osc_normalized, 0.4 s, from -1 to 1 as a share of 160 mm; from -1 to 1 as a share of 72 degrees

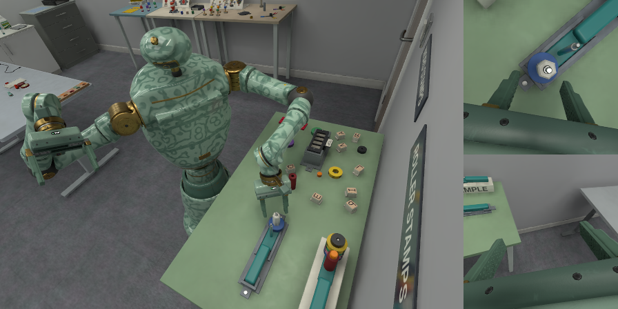R 377 -403 385, 87 3 -49, 25 -88 40, 110. L 597 74 74, 33 -12 -94, -37 -93 -1, 61. Base. Camera 962 -195 805, -66 27 -70, 48 87 -12

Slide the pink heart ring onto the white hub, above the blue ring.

[0.000, 0.000, 0.000, 0.000, 0.000, 0.000, -1.00, -0.295, 0.137, 0.006, 0.007, 0.004, -0.223, -0.11, 0.000, 0.000, 0.000]
